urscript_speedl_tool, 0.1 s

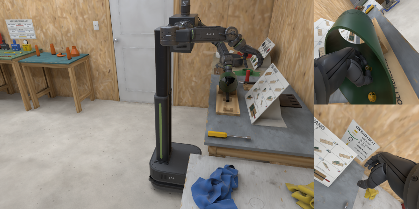R 480 344 1153, 20 98 -5, 95 -21 -23, 45, tips 12 11 105, 18 67 105, 3 68 105, -11 68 102, -23 70 92. L 523 650 1664, 0 100 0, -7 0 100, 9, tips 14 -24 90, 16 -53 91, 6 -37 58, -8 -35 52, -18 -34 47. Base. Camera 1595, -1 43 90, 100 3 0

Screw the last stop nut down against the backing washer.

speedl(in_tool([0.000, 0.000, 0.000, 0.00, 0.00, 0.00]), a=5) # right
rq_move(114) # right
set_thumb([0.000, 0.000, 0.000]) # right
set_index([0.000, 0.000, 0.000]) # right
set_middle([0.000, 0.000, 0.000]) # right
set_ring([0.000, 0.000, 0.000]) # right
set_little([0.000, 0.000, 0.000]) # right
speedl(in_tool([0.000, 0.000, 0.000, 0.00, 0.00, 0.00]), a=5) # left
rq_move(232) # left
set_thumb([0.009, -0.021, 0.000]) # left
set_index([0.003, 0.022, 0.000]) # left
set_middle([0.000, 0.000, 0.000]) # left
set_ring([0.000, 0.000, 0.000]) # left
set_little([0.000, 0.000, 0.000]) # left
set_base([0.000, 0.000, 0.00])
